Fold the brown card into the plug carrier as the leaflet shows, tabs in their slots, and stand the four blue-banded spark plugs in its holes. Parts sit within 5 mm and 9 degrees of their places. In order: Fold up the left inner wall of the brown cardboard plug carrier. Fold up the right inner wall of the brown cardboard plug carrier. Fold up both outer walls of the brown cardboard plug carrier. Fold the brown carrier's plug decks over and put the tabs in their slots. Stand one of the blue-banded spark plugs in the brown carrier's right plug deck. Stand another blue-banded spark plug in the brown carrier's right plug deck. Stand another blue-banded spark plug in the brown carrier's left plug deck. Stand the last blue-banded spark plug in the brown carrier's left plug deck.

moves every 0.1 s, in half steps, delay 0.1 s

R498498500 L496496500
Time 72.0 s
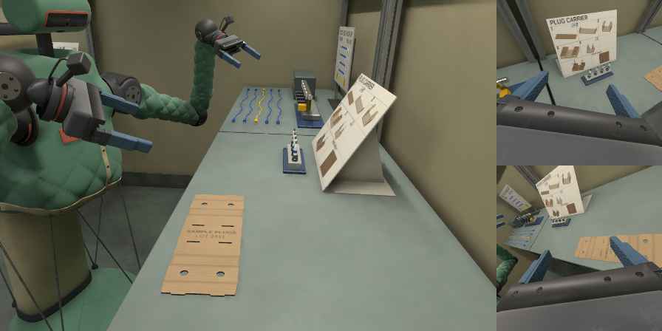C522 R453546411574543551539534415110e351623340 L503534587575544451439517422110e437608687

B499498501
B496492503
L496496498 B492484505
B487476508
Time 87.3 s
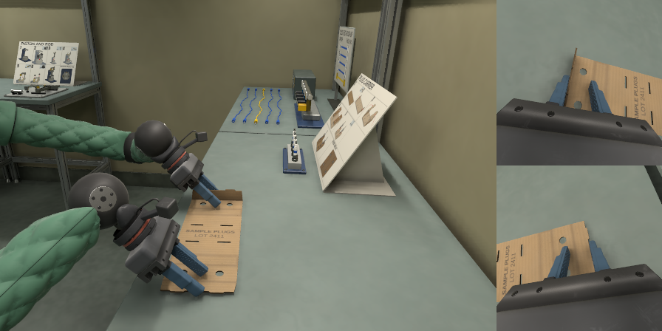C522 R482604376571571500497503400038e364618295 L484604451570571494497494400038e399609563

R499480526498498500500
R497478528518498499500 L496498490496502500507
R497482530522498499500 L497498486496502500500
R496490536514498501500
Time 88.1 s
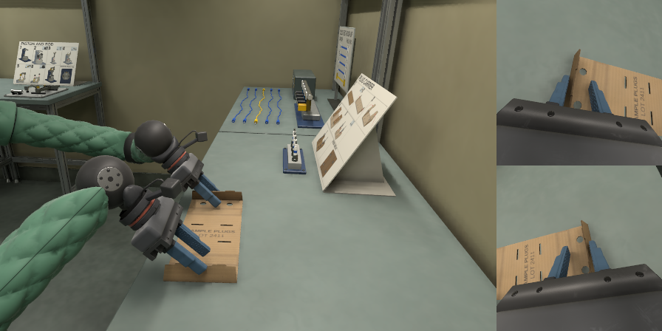C522 R482600385571570502497506400037e368618300 L484604451571571494498493400038e399609562

R497520512
R498516506
R498508502
hold
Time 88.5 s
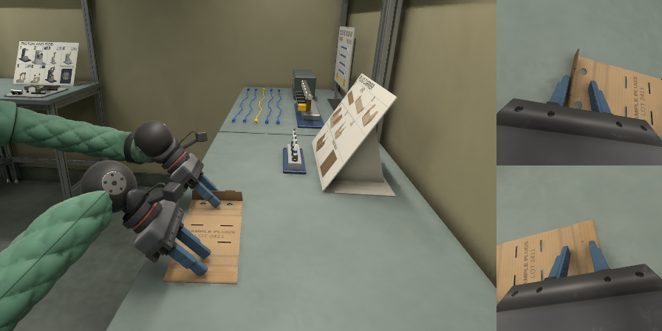C522 R482603387571570501497504400036e369619302 L484604451571571493497493400037e399609562

R500496498
R500484494
R499474486502500502500
R497474478
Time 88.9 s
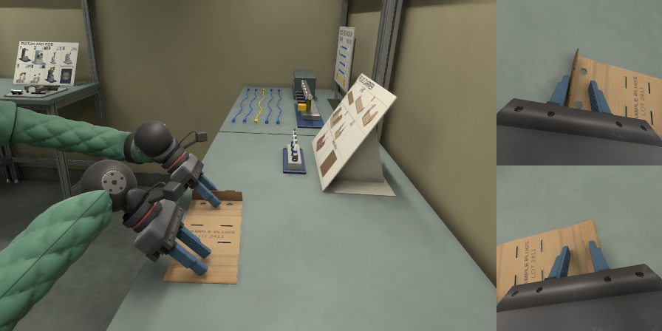C522 R483602387571570501497504400036e369618301 L484604450571571493497493400037e399609562

R497484470502500500500
R498498468504500500500
R497514476
R497522488
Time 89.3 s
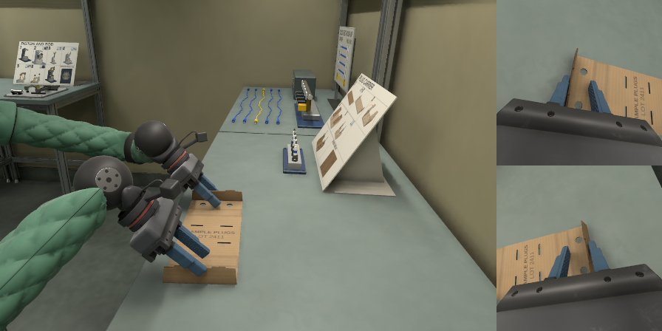C522 R482599382571571502497506400036e367617298 L484604450571571493497493400037e399609562

R498522500
R498514502
R498506502
R498500500
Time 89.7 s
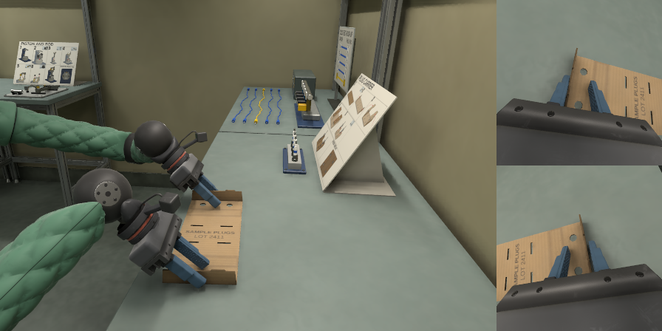C522 R482604381570571503497507400036e365619297 L484604450570571493497493400036e399609562

hold
hold
R498500506 L498496496
R497498512 L496494494
R498488510506498500500 L496486494494500500500
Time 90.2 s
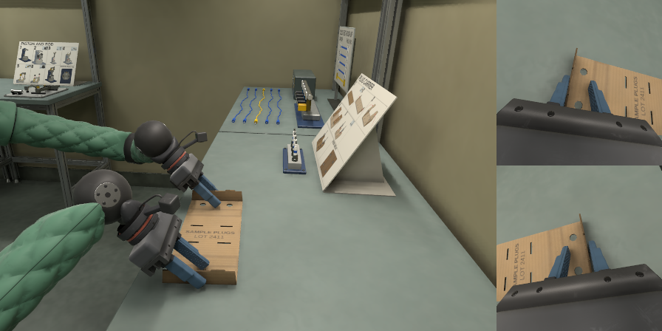C522 R482604381571571503497507400036e365620298 L484604450570571493497493400037e399609562

R498478508510498500500 L496476494490500500500
R498466508512500499500 L496464492488500499500
R498458510514500499500 L496458490486500499500e506494492
R499456516516498499500 L497456484484502499500
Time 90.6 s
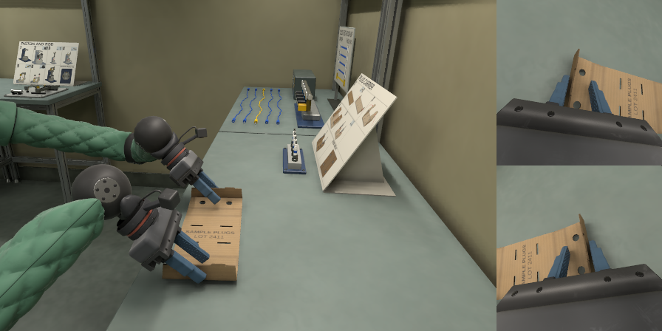C522 R482601382571570506497512401038e366619298 L484601450570570490498488401038e399609562

R499454520516498501500 L497454480484502501500
R499454526516500501500 L497454472484500501500
R499456532516500499500 L498456466484500499500
R498460538516500499500 L498462460484502499500
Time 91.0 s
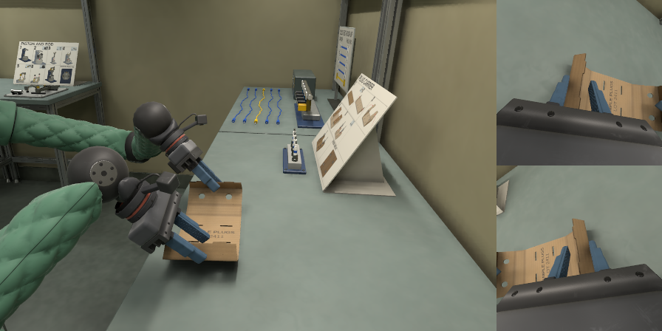C522 R482592386571570514497522402037e368618301 L484592446570569483498478403037e401607560

R498466542518498499500 L498466456482502499500
R500472546518498499500 L498474452482500501500
R500480548518500499500 L496480450482500501500
R500488548516500501500 L496488450484500499500
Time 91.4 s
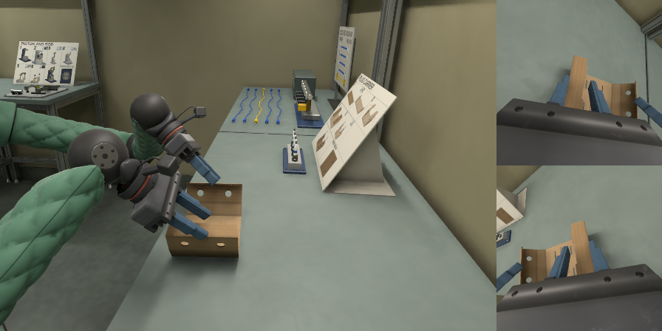C522 R483585393571567522498533406037e372619306 L484585438570567475498467406037e404608554

R498496540516500501500 L498494460484500499500
R498498502514500501500 L498496498486500501500
R498498460512498501500 L500496538488502501500
R497496438510488498500 L499494560490512500500
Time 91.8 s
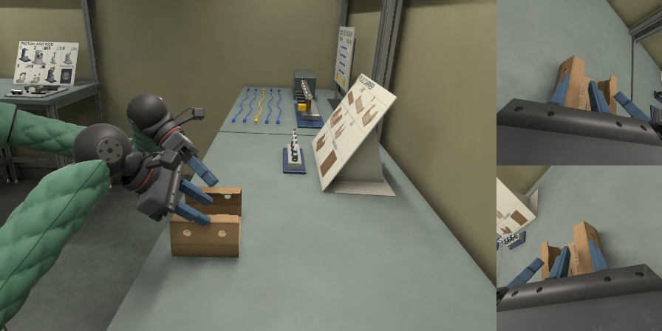C522 R483584400571564528498542409036e373621310 L483584432570564468498457410036e404611550

R495494436510478496464 L497494564490520498463
R495498444508472496500 L497498554492528496500
R498508452506470496500 L500508546492532494500
R500514458506468494500 L502514540494534494500
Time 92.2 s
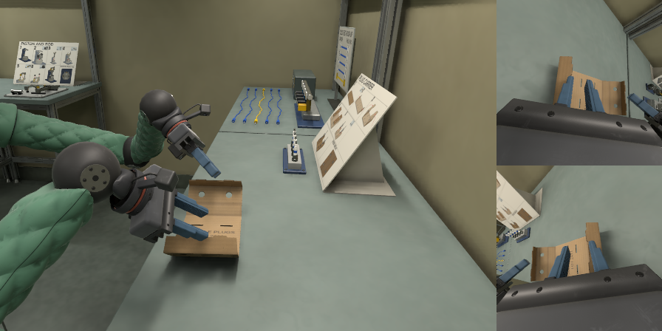C522 R482584387568561541510548413028e365623301 L483583444566561455486452414011e396613564

R500512462506470494500 L500514538494530496500e462502548
R499508472504480496500 L499504524496520496500
hold
L498498500
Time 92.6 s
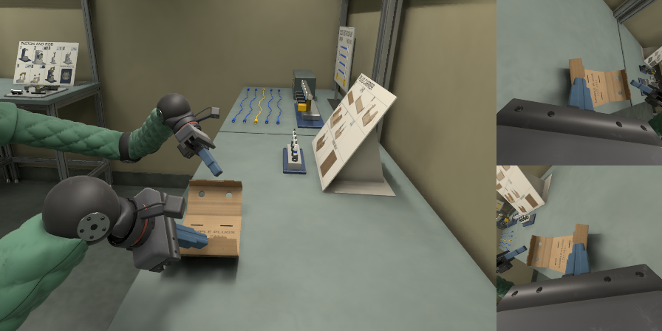C522 R483587380560557556528550418000e360625296 L484586452557557441468449420000e388613575

hold
hold
L498496498
R496496500
L498496496
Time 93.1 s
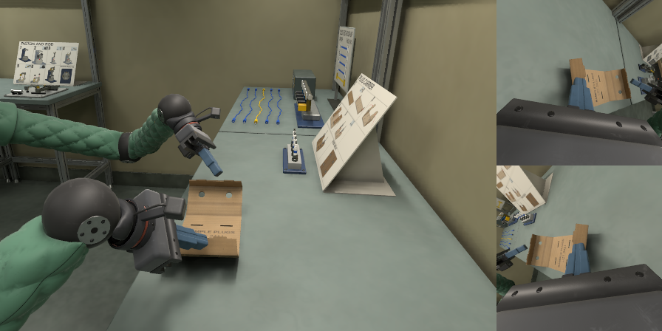C522 R483587380560557557529551419000e360625296 L484586452557556440467449420000e387613575

hold
hold
L496496500
hold
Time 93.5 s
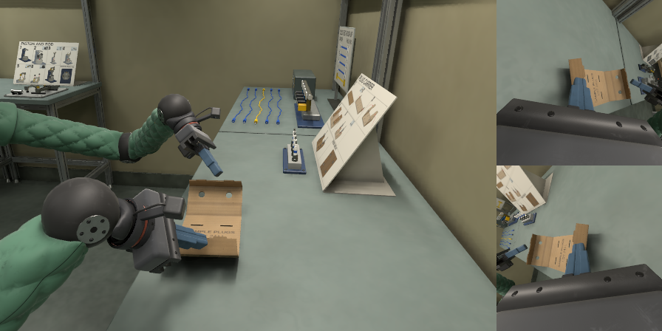C522 R482587380560557557529550419000e359625296 L484586452557556440467449420000e388613575

R498508500 L498508500
R498530500 L498528502
R498532506500498500500 L498532496
R499512514 L497510486
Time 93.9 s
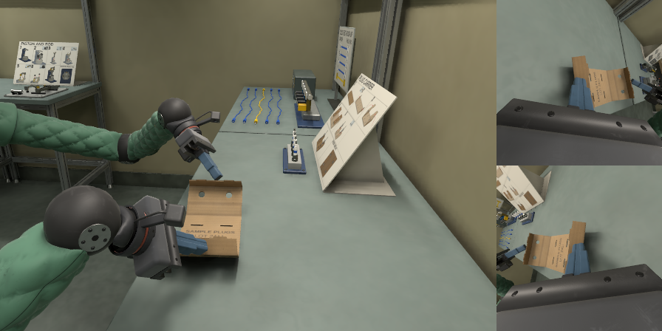C522 R482591380560557557529550419000e358627296 L484590452557557440467449420000e386614576

R499488524496500500500 L497488474504498500500
R499480530488500499500 L498478466512498501500
R498478536482500499500 L498480460518500501500
R498484542478500501500 L498484458522500499500
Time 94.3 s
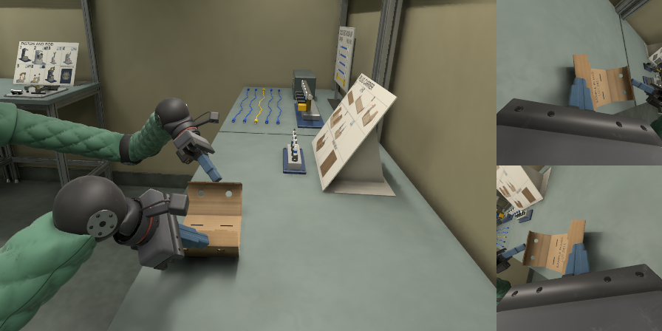C522 R483589385560560554530546416000e361625298 L484588447558559444468454418000e390614572

R498490546476500501500 L498490454524500499500
R500498550478500501500 L496498450522500501500
R500508550482500501500 L496508450518502503500
R500518552486498503500 L496516448516502503500
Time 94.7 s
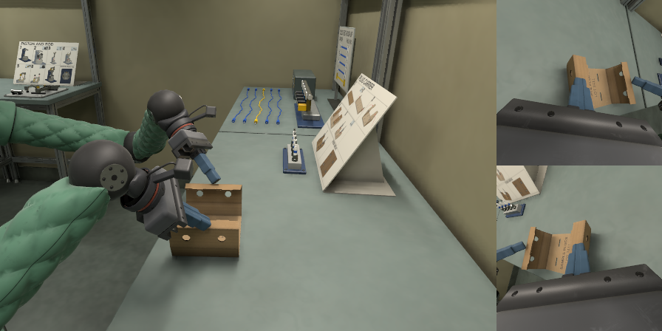C522 R483586394560567544529532410000e369618301 L484586438558566453467467412000e399608563

R500528548492498504500 L498526450
R500530542496500502500 L498532456506500502500
R499524532 L498528468
R497522524502500500500 L495522476498500500500
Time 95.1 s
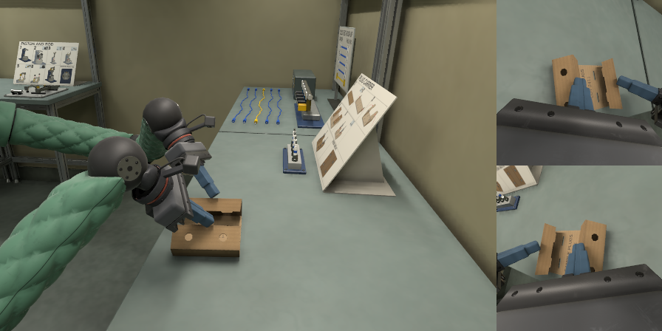C522 R483591404559570540529528408000e373617307 L484591429558570457467472410000e404608554

R495516518 L495518482
R495508512502500500500 L497510488
R498502508 L496502492
hold
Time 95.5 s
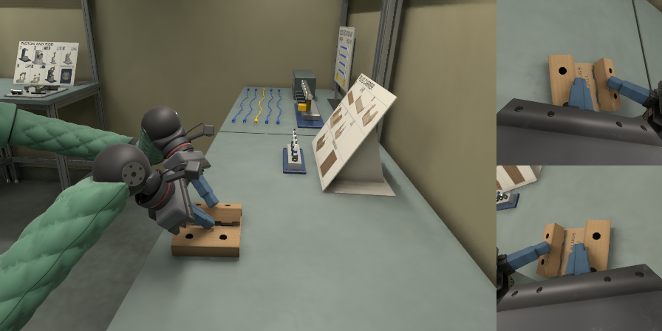C522 R483594407559569541529529409000e373620309 L484594426558569456467471410000e404610552

R498498500
L498498498
hold
R498498500 L498500498
R498502504e501512514 L498506496
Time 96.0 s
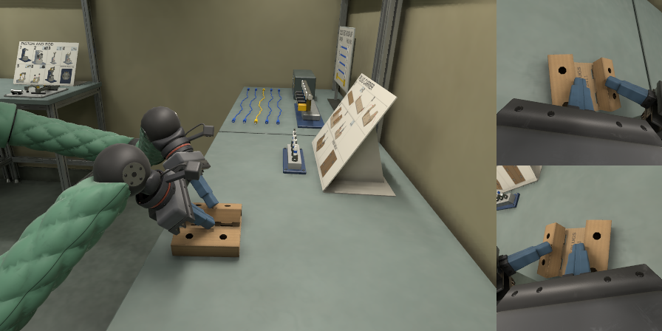C522 R483594407559569541529529409000e373620309 L483594425558569456467471410000e404611551

R498502506 L498508496
R498502506
hold
hold
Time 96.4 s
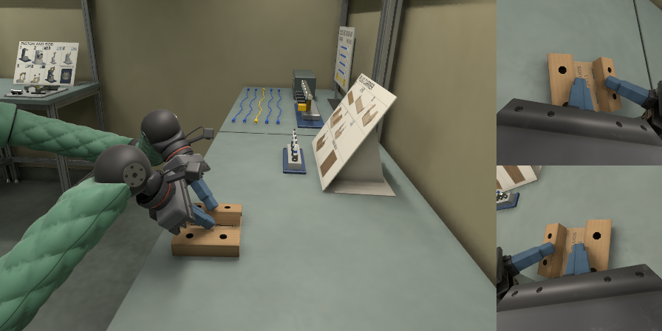C522 R483595408559569541529529409000e373621310 L483595425558569456467471410000e404611551

hold
R498500502 L498498498
R498502504 L498500498
R498502504 L498502498
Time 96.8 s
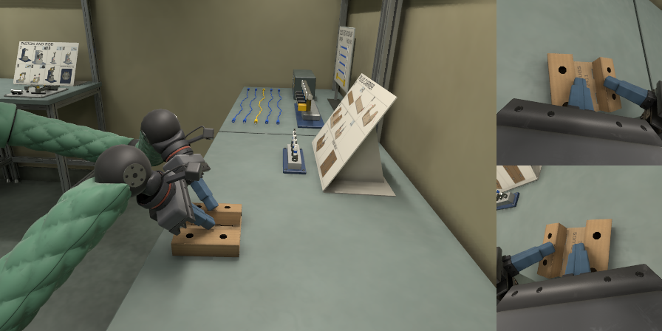C522 R483595409559569541529529409000e373621310 L483595425558569456467471410000e404611551

R498502502 L498502496
R498502504 L498502494
R498504504 L498504494
R498504506 L498504494
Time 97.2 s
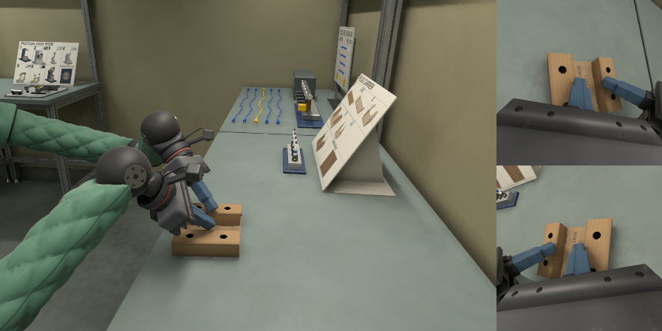C522 R483596409560569541529529409000e373622311 L483596424558569457467471410000e404612551

R498506506 L498506492
hold
hold
hold
R496482492500500500530 L500474496
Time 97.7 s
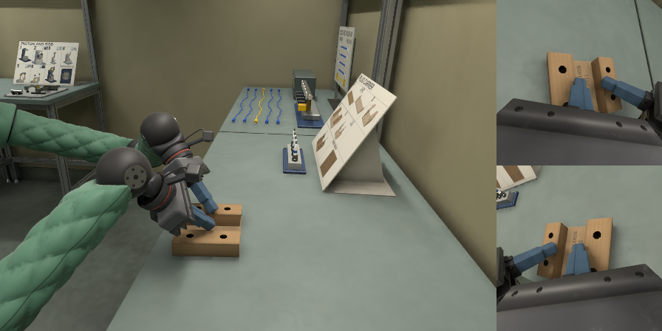C522 R483596410560569541529529409000e373622311 L483597424558569457467471410000e404612551

R493464476500504500500 L504446504498500500530
R487458443498512500500 L518436533502496498500
R480468417496516500500 L533448564506492498500
R481476403496518498500 L548466584508488496500
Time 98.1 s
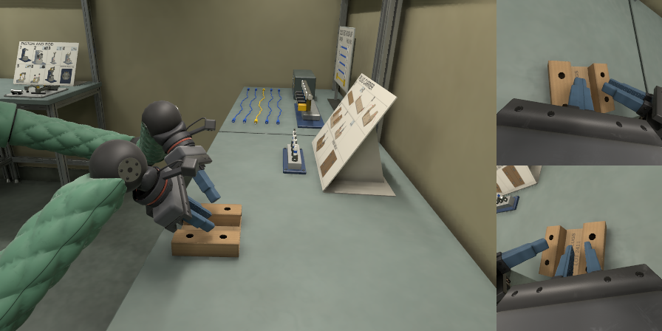C522 R482592404561569538525528407030e373619308 L485589426559569458468471410000e405608551

R481482399496520498500 L554482591508486494500
R481482399494520498500 L558490595510486494500
R479480401494520498500 L556490597512484495500
R480480405496518498500 L554490595512484495500
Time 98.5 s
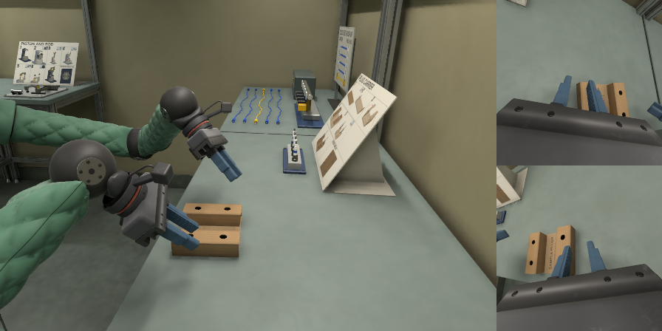C522 R478588383567570526513524404030e365617295 L497584445564570468476478405030e403602559

R480480405496518498500 L556490595510484494500e491480528
R484486423496516500500 L558490597510486494500
R488490449496510500500 L554490595510486494500
R493494474 L554490595508486496500
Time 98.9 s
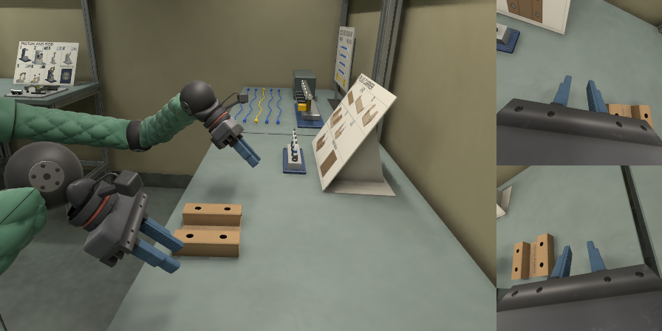C522 R474584365570569516501522402030e357614286 L509583465569569480486486402030e401597566

R497496488 L556490597508486496500
R498498498500502500500 L556490597508488494500
L554490595510488494500
L554488593508488496500
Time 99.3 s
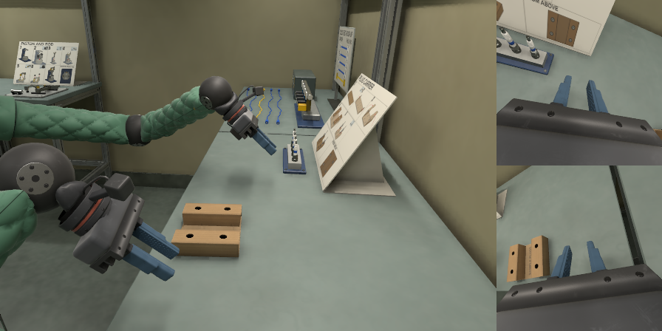C522 R473584361571569513498521402030e355614284 L521582485573568491495493400030e399594571

R498496500 L548488586508490496500
L541488574508490496500
L528492553506492496500
L513494525
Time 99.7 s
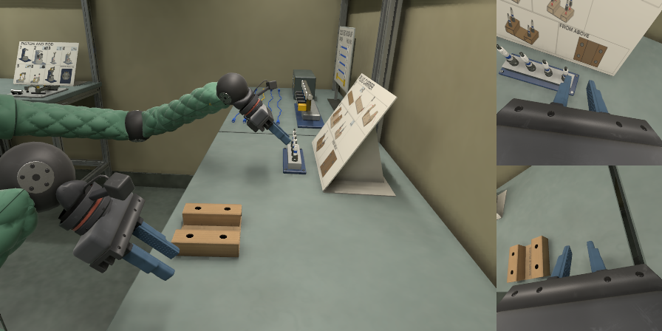C522 R473584361571569513498520402030e355614284 L532580503575567501502499400030e398591574

hold
hold
hold
L506512506
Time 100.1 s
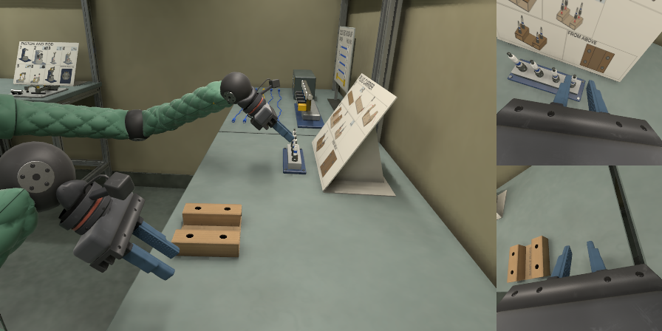C522 R473584361571569513498520402030e355614284 L534580507575566503504500400030e397590574

L513528515
L521538515
L526536505
L524532499
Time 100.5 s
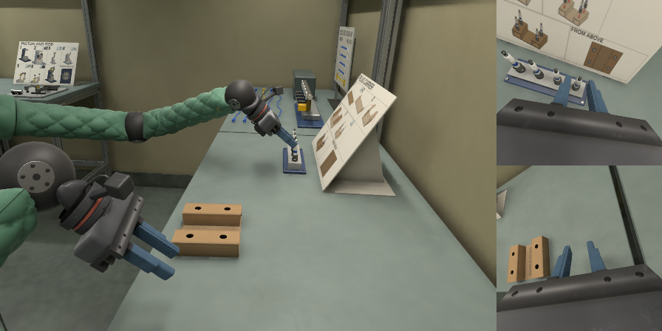C522 R474584362571569513498520402030e355614284 L538586509575566503504500400030e397592574

L520528499
L510514500
L502502500
hold
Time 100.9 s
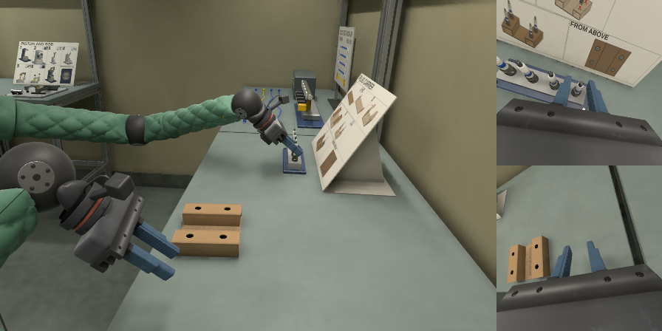C522 R474584362571569513498520402030e355614284 L541592509575566503504500400030e398594572

L498494498500500500470
L498496498
hold
hold
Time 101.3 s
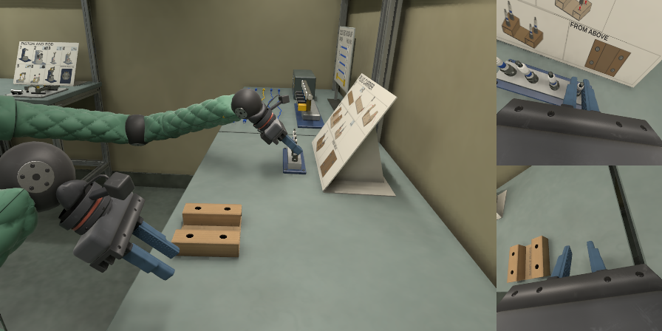C522 R473584361571569513498520402030e355614284 L542592509575566503504500400010e398594572

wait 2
L498476498
L496454496
L489434481500502498500
L480434461500504498500
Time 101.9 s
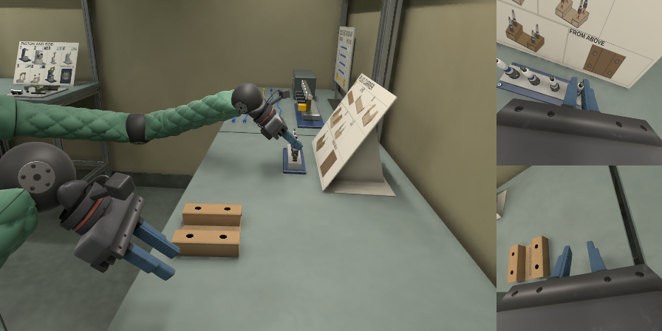C522 R474584362571569513498520402030e355614284 L541586509575566502504500400009e399592571

L467452430500506500500
L458472404500506500500
L453488392502508500500
L451492392500508500500
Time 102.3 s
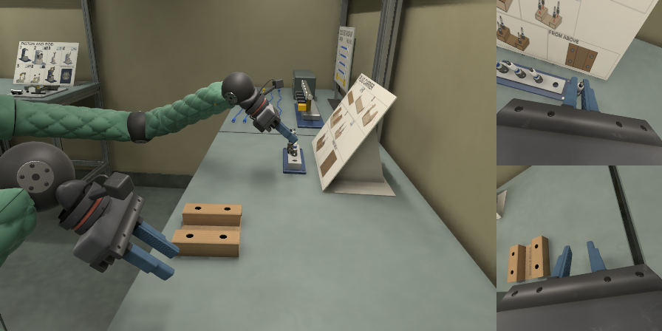C522 R473584361571569513498520402030e355614284 L534578493576565499500500400009e402590568

L449492389500510500500e524506459
L451492394500510500500
L449494389500510500500
L451498392500510500500
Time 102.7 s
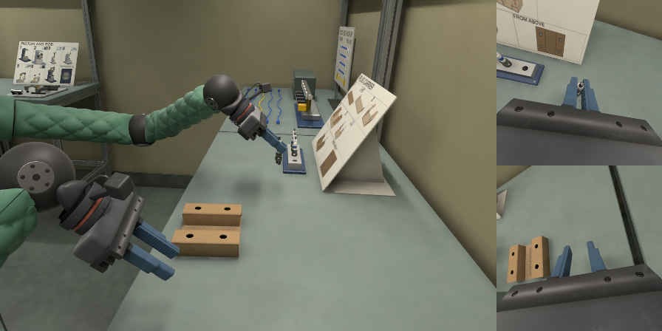C522 R473584361571569513498521402030e356614284 L524577471575565495493500400009e406591561

L451498390500510500500
L453498396500508500500
L449498391500508502500
L451498394500510502500
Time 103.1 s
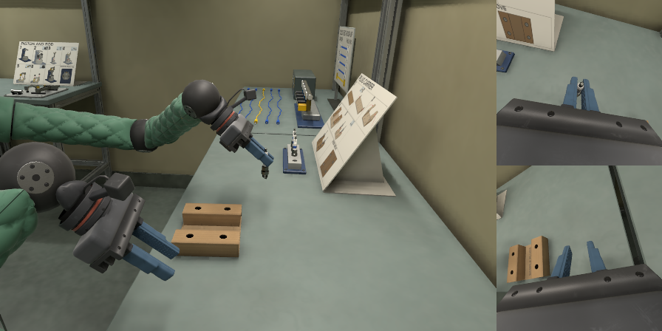C522 R473584361571569513498521402030e356614284 L514578448575566490486500401009e410593552

L449498391500510500500
L451500394498510500500
L449502391498510500500
L451502394500508500500
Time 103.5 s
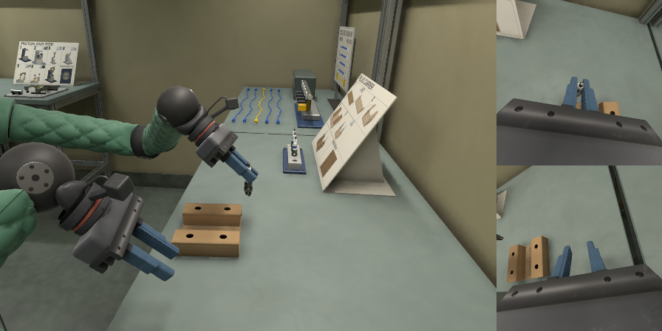C522 R473584361571569513498521402030e356614284 L504578425574566484479500402009e415594539

L451506396500508500500
L454512404500508500500
L467526430500506500500
L480534459500504500500
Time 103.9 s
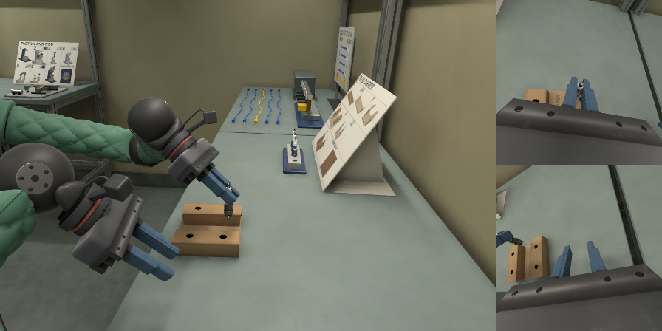C522 R473584361571569513498521402030e356614284 L494581404573566480474500403009e418596525

L491524486
L496506498498502500500
hold
hold
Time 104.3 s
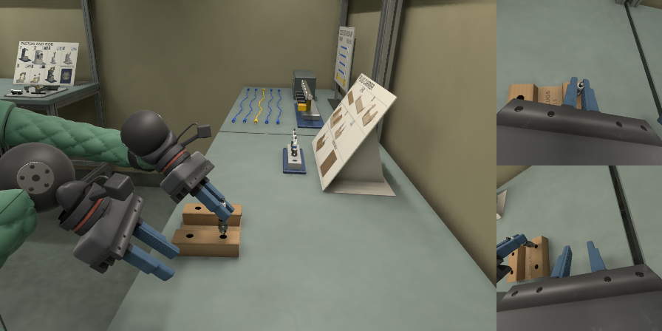C522 R473584361571569513498521402030e356614284 L493586401572566479472500404009e418599522

L498496502
hold
L498496506
hold
L498498506
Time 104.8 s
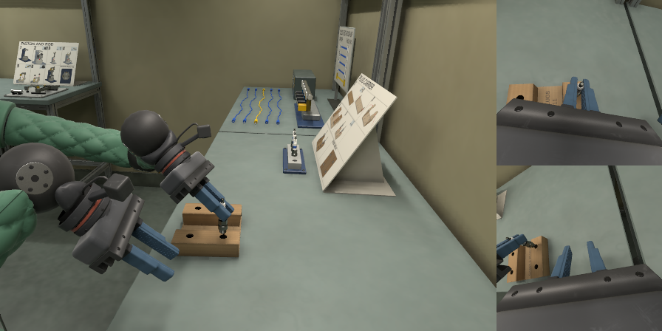C522 R473584361571569513498521402030e356614284 L493586401572566479472500404009e418599522

hold
hold
hold
L498504502
L498510500
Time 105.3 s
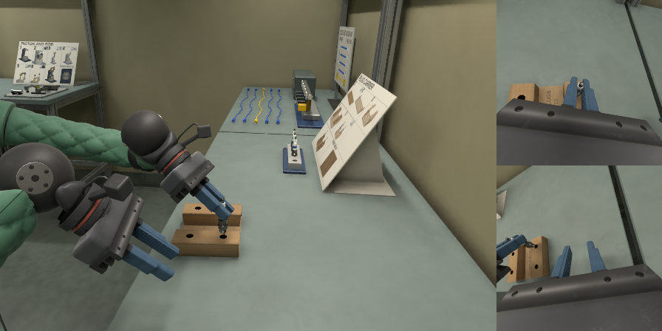C522 R473584361571569513498521402030e356614284 L493586401572566479472499404009e418599523

L498514500
L498512502
L498514502
L498512502
